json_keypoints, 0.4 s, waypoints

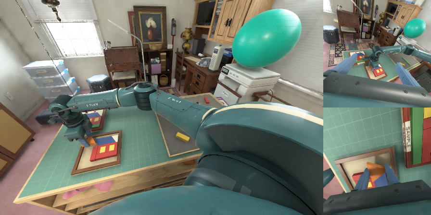R 550 -10 912, 0 1 -100, 87 -49 -1, 42. L 466 192 1246, 42 -85 -33, -88 -46 8, 110. Base. Head -43 39. Camera 92 -59 1355, 57 -53 -63, -68 -73 0
{"right": {"points": [550.4, -10.5, 1032.3, 522.8, 5.4, 912.5, 577.2, -24.9, 912.2]}, "left": {"points": [416.4, 293.0, 1286.2, 408.9, 161.4, 1251.0, 523.7, 221.6, 1241.2]}, "base": [0.0, 0.0, 0.000], "head": [-0.752, 0.679]}

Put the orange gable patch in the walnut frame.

{"right": {"points": [551.4, -10.2, 1022.5, 529.0, 2.8, 902.4, 574.6, -23.0, 902.6]}, "base": [-0.2, 0.0, 0.000]}
